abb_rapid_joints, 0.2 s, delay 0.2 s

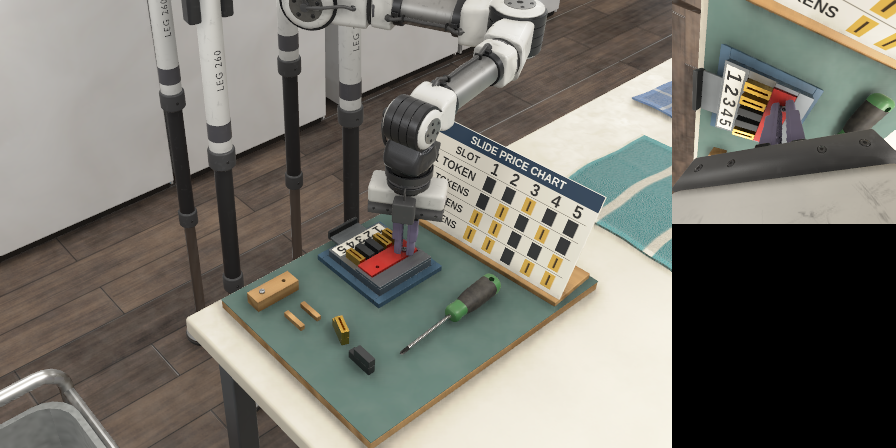R joints -43 89 89 113 -90 -92 155, 685 -105 61, 0 1 -100, 70 71 0, 8. Torso joints 660. Camera 1483 -721 915, -66 41 -63, 52 85 0
MoveAbsJ [-42.8,89.4,89.1,112.6,-89.8,-91.6,154.9], vmax, fine, tool0;
g_MoveTo 7.6;
Set_torso [660.4];

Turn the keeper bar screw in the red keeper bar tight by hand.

MoveAbsJ [-42.8,89.5,88.8,112.6,-90.0,-91.8,154.9], vmax, fine, tool0;
g_MoveTo 22.6;
